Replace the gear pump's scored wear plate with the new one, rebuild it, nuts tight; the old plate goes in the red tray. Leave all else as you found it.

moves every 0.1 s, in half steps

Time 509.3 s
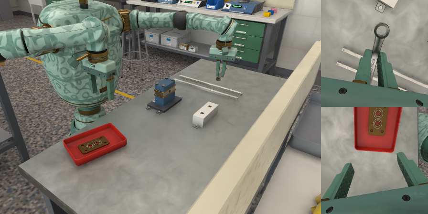C531 R448604449499600500421499561074e378555432 L569617519501600498408501540012e530569580

B515470443
L498498496502500499500 B517466435
B518464430
B519462427
L499498503 B518462427
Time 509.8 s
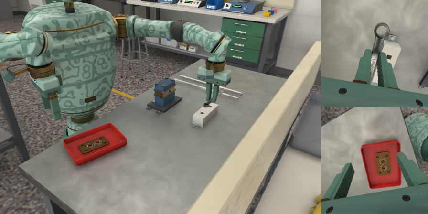C531 R412604421499600501438499579074e340555422 L547617459500600499421501561012e523569528

B518463429
B517465434
B515470442
B512476453
B509482465
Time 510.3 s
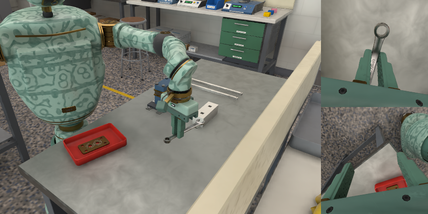C531 R372604404500600501458499591074e303555421 L512617409500600499437501578012e505569483

B506489478
hold
hold
hold
hold
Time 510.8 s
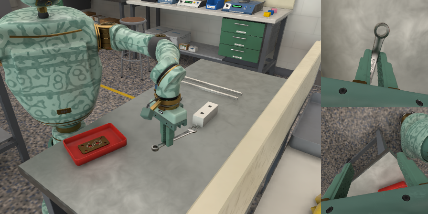C531 R366604402499600501462499592074e297555422 L506617403500600498440501580012e501569476

hold
hold
hold
L501502502
L498520501
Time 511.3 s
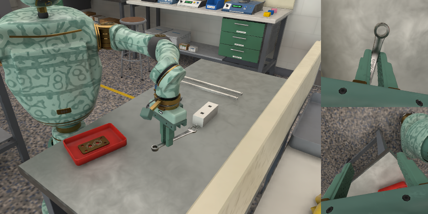C531 R365604402499600501462499592074e297555422 L505617403500600498440501580012e501569476

L498542501
L500568500
L502588499
L500596500
L500592500
